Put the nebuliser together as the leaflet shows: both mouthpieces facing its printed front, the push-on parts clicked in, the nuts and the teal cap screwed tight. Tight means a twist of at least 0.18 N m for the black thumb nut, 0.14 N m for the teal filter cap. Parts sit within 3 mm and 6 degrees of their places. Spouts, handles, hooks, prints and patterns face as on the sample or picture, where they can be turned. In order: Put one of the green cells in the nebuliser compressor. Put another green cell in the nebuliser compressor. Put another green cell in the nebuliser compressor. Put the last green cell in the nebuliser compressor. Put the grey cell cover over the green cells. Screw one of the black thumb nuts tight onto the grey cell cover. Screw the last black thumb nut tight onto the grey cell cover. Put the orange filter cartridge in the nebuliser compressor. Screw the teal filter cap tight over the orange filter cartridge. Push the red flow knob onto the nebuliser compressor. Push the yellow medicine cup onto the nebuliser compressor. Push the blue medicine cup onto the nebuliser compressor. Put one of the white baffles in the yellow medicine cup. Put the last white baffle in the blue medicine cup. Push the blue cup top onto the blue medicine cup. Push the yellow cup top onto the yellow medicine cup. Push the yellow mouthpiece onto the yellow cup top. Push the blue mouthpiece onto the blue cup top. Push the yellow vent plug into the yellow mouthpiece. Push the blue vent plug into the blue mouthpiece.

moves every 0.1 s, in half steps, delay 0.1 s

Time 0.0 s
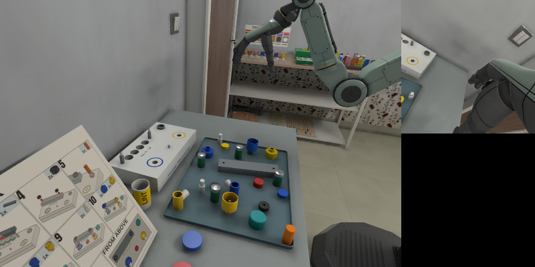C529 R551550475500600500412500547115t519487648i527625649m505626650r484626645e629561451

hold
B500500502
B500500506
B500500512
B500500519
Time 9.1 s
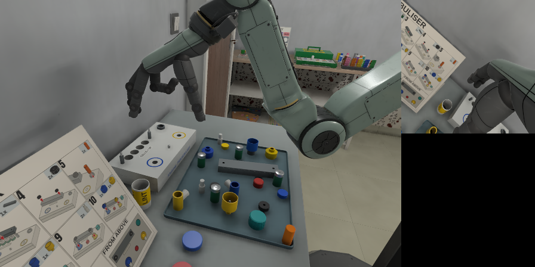C529 R485550366500600500401500513115t519487647i530625649m508626650r487549585e567561371

R504506501t500503501i500495501m500497500
R516520505500498500500t500506501i500491501m500494500
R530536510500494500500t500509501i500489500m500491500
R544550514500492500500t500510500i500490500m500490500
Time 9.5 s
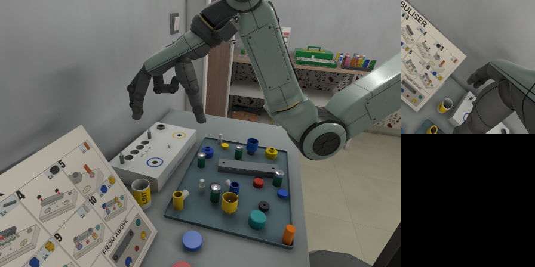C529 R488553367500600500401500512109t520492649i530617650m508621650r487548580e571565372

R553560517500490500500t500510500i500490500m500489500
R559570522500490500500t500510500i500490500m500489500
R563576520499490498500t500511500i500489500m500489500
R565578520499492498500t500511500i500489500m500489500
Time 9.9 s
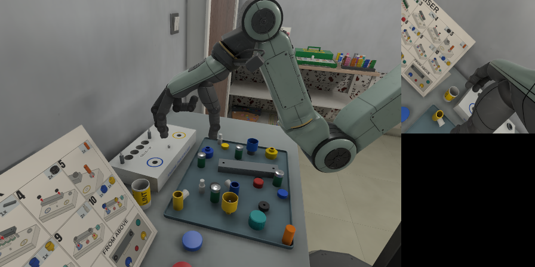C529 R500567371499600500400499505083t520504649i530604650m508608650r487548580e586578376

R560580519499492498500t500511500i500489500m500489500
R553584517499494498500t500510500i500489500m500489500
R542588514500494500500t500510500i500489500m500489500
R526584509500496500500t500509500i500495500m500489500
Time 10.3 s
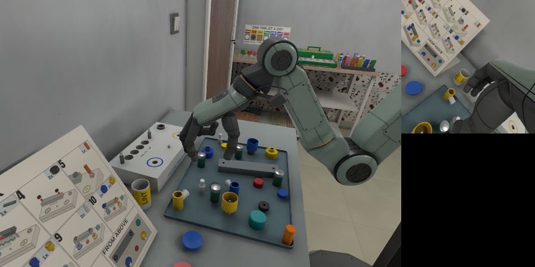C529 R511582374500600500400500500058t520516649i530592650m508595650r487548580e601587379

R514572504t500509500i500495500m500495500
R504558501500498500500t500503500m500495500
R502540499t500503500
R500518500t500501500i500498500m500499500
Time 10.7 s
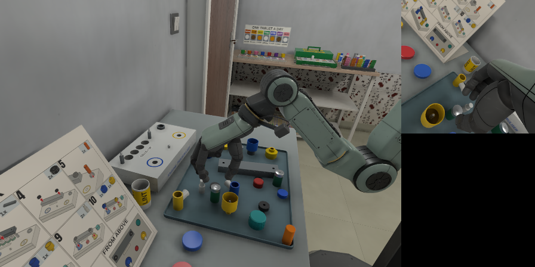C529 R515599375500600500400500497040t520526649i530584650m508586650r487548580e615592379

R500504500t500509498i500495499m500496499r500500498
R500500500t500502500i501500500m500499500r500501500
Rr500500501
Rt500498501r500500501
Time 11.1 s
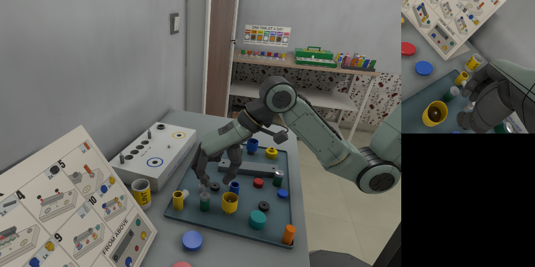C529 R515601376500600500400500497031t520531648i530581650m508582649r487548579e616592379

Ri500501500m500501500
R499492498500494500500
R496480495500486500500
R490476488500478500500
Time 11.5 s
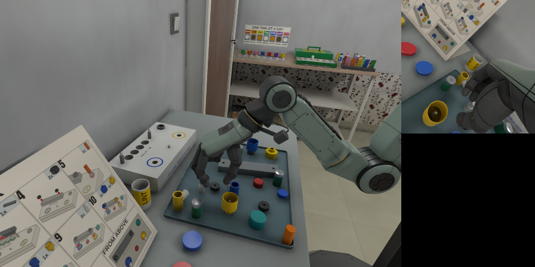C529 R515600375500600500400500495035t520529649i531583650m508583650r487548580e616592379

R481480481500472500500
R478490475500470500500
R477500472500470500500
R483512478500474500500
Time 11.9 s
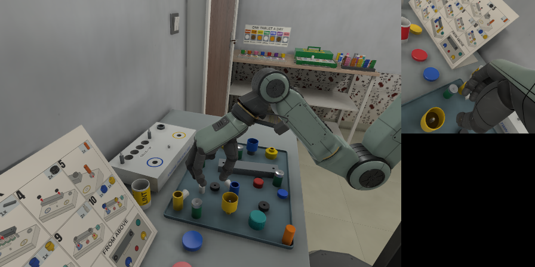C529 R511597371500600500404500473035t520529649i531583650m508583650r487548580e608589380

R491526490500484500500
R497526499
R500512500498498501500
hold
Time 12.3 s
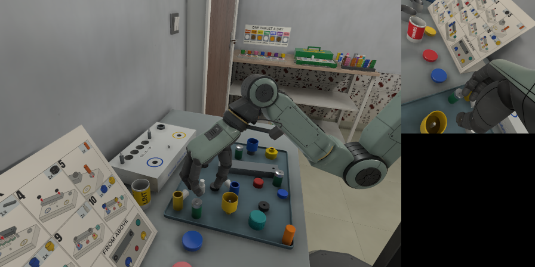C529 R509601368500600500407500463035t520529649i531583650m508583650r487548580e608589380

hold
R500498500
R494484495
R488472487
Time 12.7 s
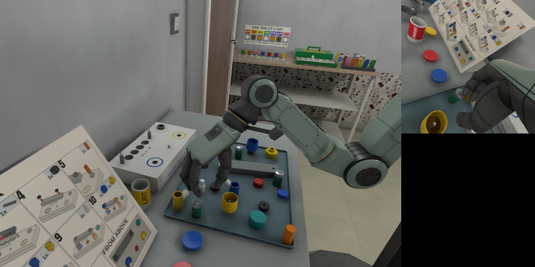C529 R509600368500600500407500463035t520529649i531583650m508583650r487548580e607589380

R475478472
R466494464
R477516474
R490528488
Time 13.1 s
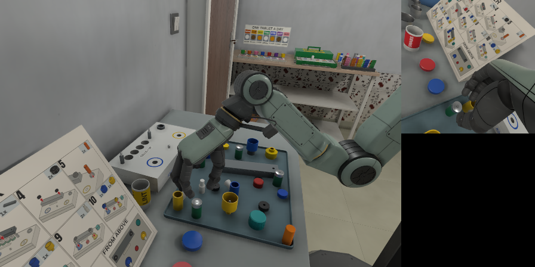C529 R503597362500600500407500463035t520529649i531583650m508583650r487548580e602587378

R499522498
hold
hold
hold
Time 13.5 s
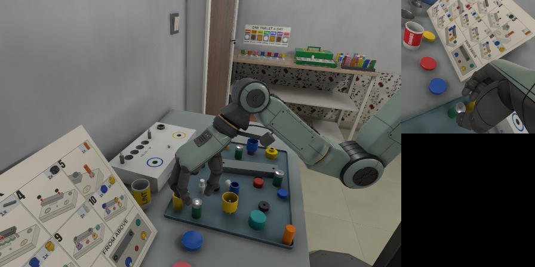C529 R503601362500600500407500463035t520529649i531583650m508583650r487548580e603588378

R500510500
R500518500
R499524498
R499524498500502500500
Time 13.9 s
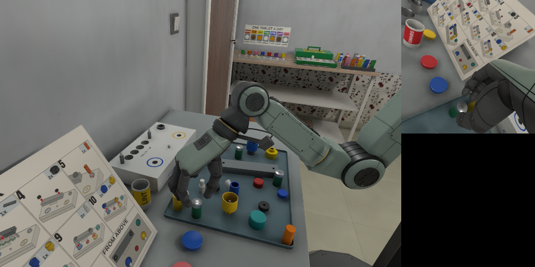C529 R503604362500600500407500463035t520529649i531583650m508583650r487548580e605588378

R500520500
R500514500
R500508500
hold
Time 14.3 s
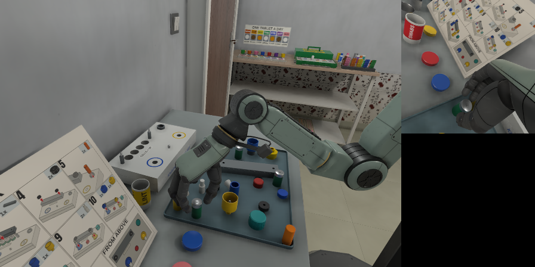C529 R503608362500600500407500464035t520529649i531583650m508583650r487548580e606589378

hold
hold
R500500500500496500500t500504500i500496500m500497500
R501500502t500506500i500495500m500495500
R501498502500500500500i500495500
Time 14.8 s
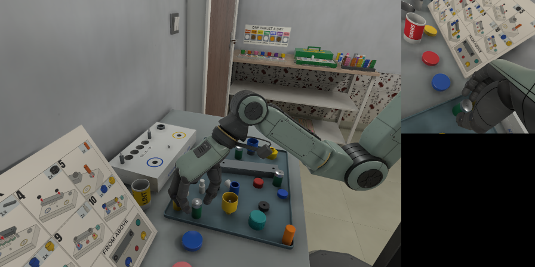C529 R503608361500600500408500462031t520531649i531581650m508582650r487548580e606589378

R500498500500506500500t500505500i500495500m500495500
R500500500500504500500t500504500i500495500m500495500
R502500499500498500500t500505500i500495500m500495500
Rt500500499i500494500m500495500
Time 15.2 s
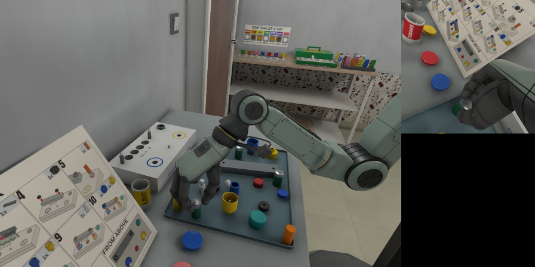C529 R503608362500600500407500464021t520536649i531576650m508576650r487548580e606589378

R500500500t500504498i499498499m500499499
Rt501509497i499498498m500498498r500500497
Rt501515496i499497498m500497498r500500496
R500496500t501513497
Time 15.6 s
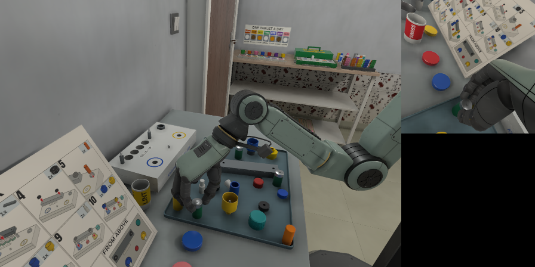C529 R503608362500600500407500463019t520537648i531574650m508575649r487548578e606589378

R500478500t501511498i499494499r500500496
R497456503500504500500t501510498m500495498
R486436510500510500500r500500497
R475426520500514500500r500501497
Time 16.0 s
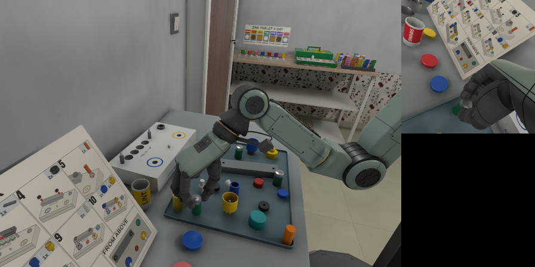C529 R503603362500600500407500464018t520538648i531575650m508575650r487548574e604588378

R457428536500520500500
R439436548500524500500r500501497
R428450558502528499500
R423464563502530499500r500501497
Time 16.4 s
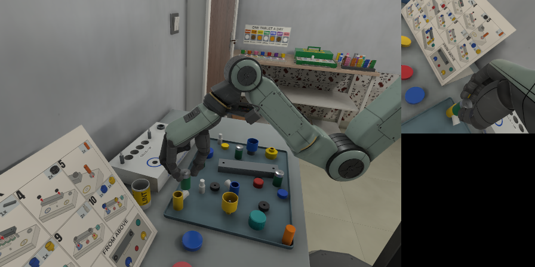C529 R492586371500600500402500480018t520538649i531574650m508575650r487550570e588579380

R419478565500530500500
R418488567500530500500
R417500570501532502500r499501499
R416508568501530504500
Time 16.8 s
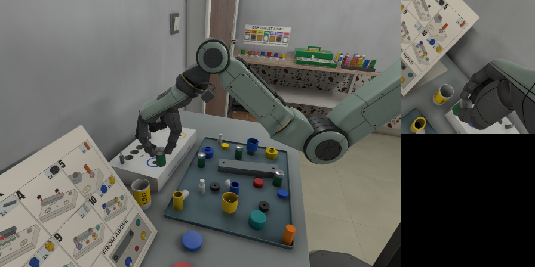C529 R474582385501600499400501504018t520538649i531574650m508575650r487550568e575569384

R418514567503528503500
R421520564503526501500
R428526558501522502500
R440530550501518504500
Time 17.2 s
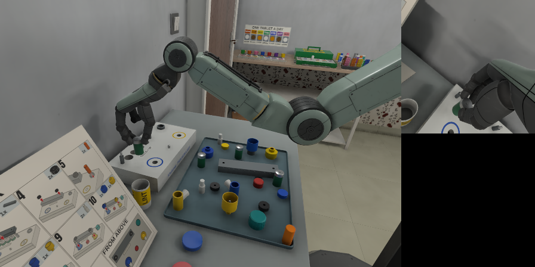C529 R456586400502600499403502524018t520538649i531574650m508575650r486551567e564557388

R462534533501512504500
R481536514
R494526502
hold
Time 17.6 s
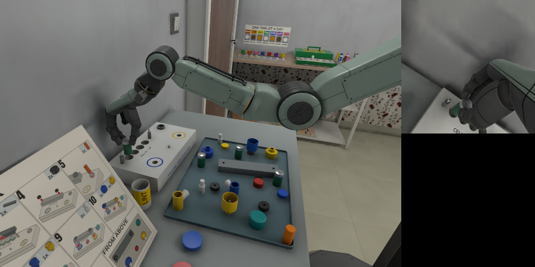C529 R449593406501600499405501531018t520538649i531574650m508575650r486551567e562553390

hold
R500500500
hold
R502504499
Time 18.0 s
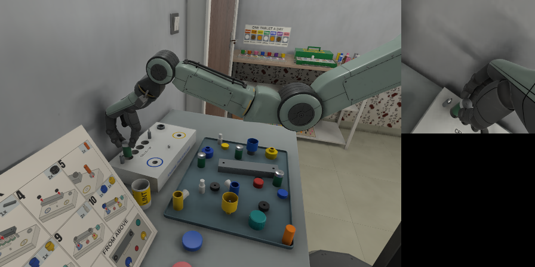C529 R449593406500600500405500531018t520538649i531574650m508575650r486551567e562554389

R504510499
R502512499
R500514500
R500516500
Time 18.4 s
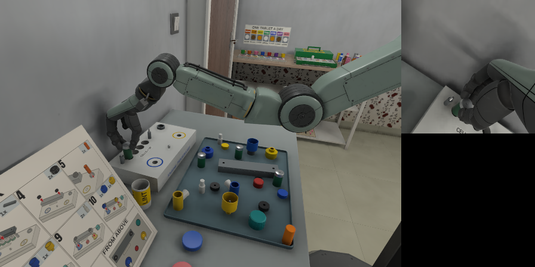C529 R449596406500600500405500531018t520538649i531574650m508575650r486551567e563555389

R502520499
R500520500
R500518500
R500512500
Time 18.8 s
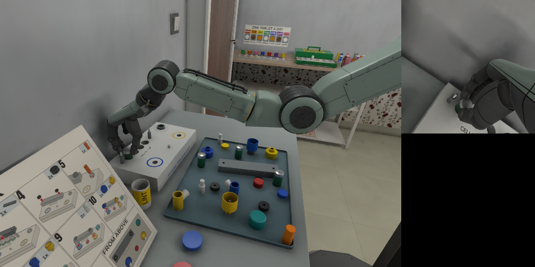C529 R449600406500600500405500531018t520538649i531574650m508575650r486551567e563555389

R500508500
R500504500
hold
hold
hold
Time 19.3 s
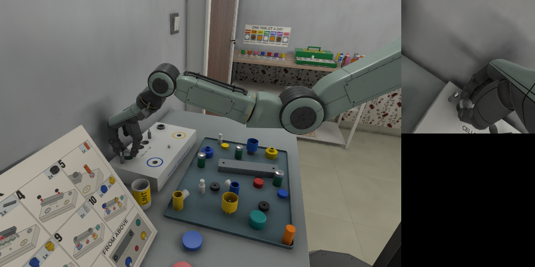C529 R449601406500600500405500531018t520538649i531574650m508575649r486551567e564556389

R500500500500498500500t501508498i499496499m499496499
R500500500500496500500t500503500i500499500m500499500
Rt500499500i500501500m500501500
hold
Rt500499500i500501500m500501500
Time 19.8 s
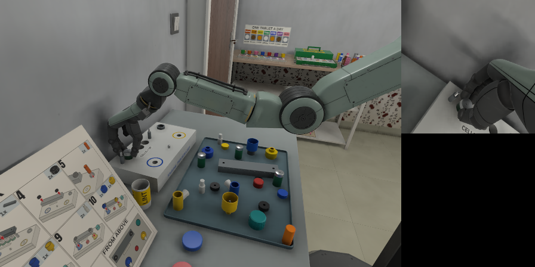C529 R449601406500600500404500529020t519537649i531575650m508576650r486551567e564556389

Ri500501500m500501500
Rt500497500i500503500m500504500
Rt500493500i500507500m500507500r500499504
Rt500494500r500499506
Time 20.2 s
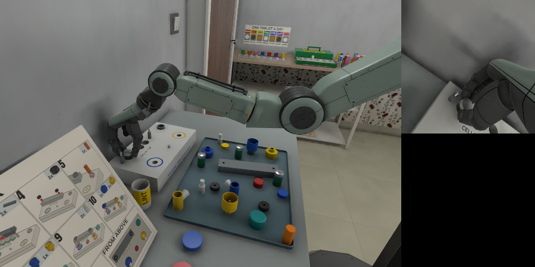C529 R449601406500600500404500529025t519534649i531577650m508579650r486551567e564556389

R500488500t500500499i500501500m500501500r500499507
R500468500t500499500i500502500m500501500r501499507
R516458504r501499506
R546462507500498500500t500498500r501499504
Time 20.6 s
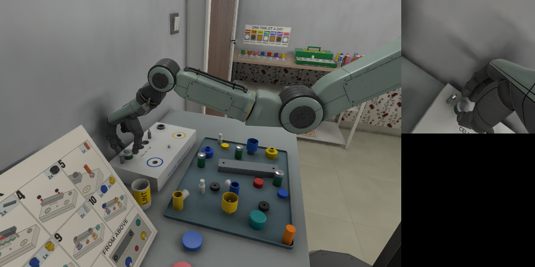C529 R449597406500600500404500529033t519530649i531582650m508583650r486549576e563555389

R574478511r500499502
R591494516500498500500r500499501
R599506516499496498500
R608510517
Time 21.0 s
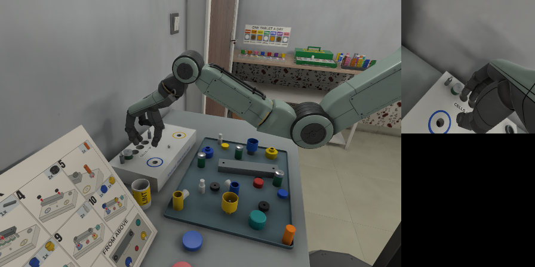C529 R469593409499600500404499527035t519529649i531583650m508583650r487548579e577570390

R615510519499496498500
R617510518499494498500
R614508517
R599512516501496496500
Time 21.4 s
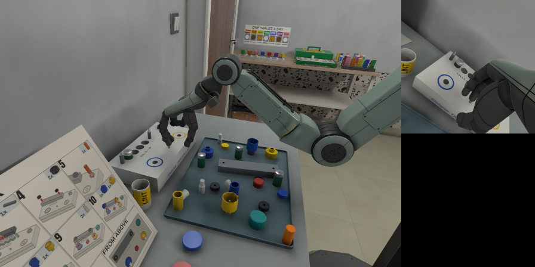C529 R493595413498600500403498524035t519529649i531584650m508583650r487548579e596583391

R581520513
R551530509
R525534505
R509522501
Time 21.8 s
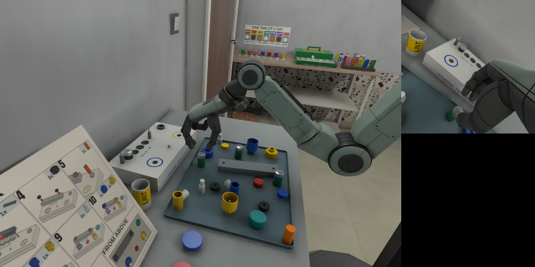C529 R505599414499600500403499523035t519529649i531584650m508583650r487548579e605587390

hold
hold
R500500500
R500504500
R500516500
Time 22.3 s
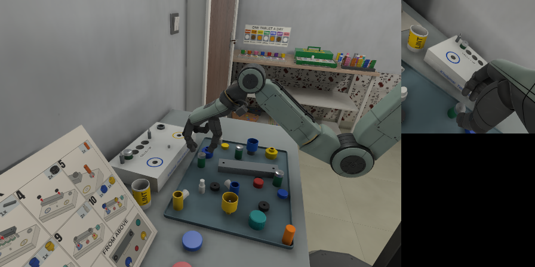C529 R506601414500600500403500523035t519529649i531584650m508583650r487548579e607588390

R500528500
R500530500
R500526500
R500516500
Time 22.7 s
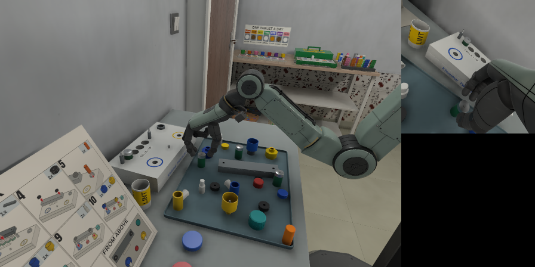C529 R506607414500600500403500523035t519529649i531584650m508583650r487548579e609589389

hold
hold
hold
R500498500500502500500t500503500i500495500m500497500
R500496500t500505500i500494500m500495500
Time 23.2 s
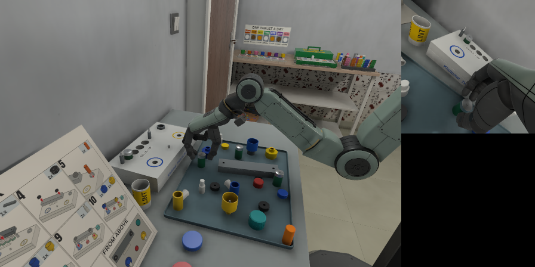C529 R506608414500600500403500523035t519529649i531584650m508583650r487548579e609589389

R500496500500498500500i500493500m500495500
R500498500500494500500t500504500i500493500m500495500
R500500500500498500500t500504500i500493500m500495500
Rt500504500i500493499m500495500
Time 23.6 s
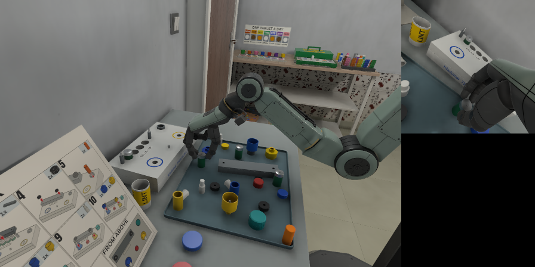C529 R506607415500600500402500522022t519534649i531575651m508577650r487548579e609589389

R502500499500502500500t500499500i500498499m500495500
Rt500501500i499497499m500499500
Rt501507498i499496499m500499499r500500499
Rt501512497i499495499m500498498r500500497
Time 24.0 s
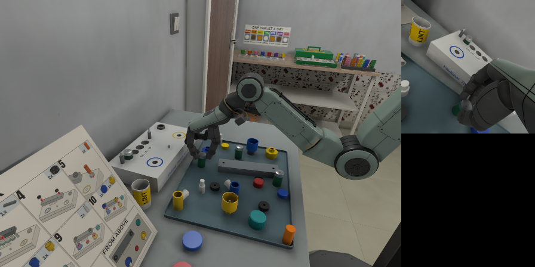C529 R506607414500600500403500523020t519533649i531572650m508573650r487548579e609589389

R500498500t501510498r500500496
R498478501i499494498m500496498
R496456501r500500497
R485438500t502509498r500500497
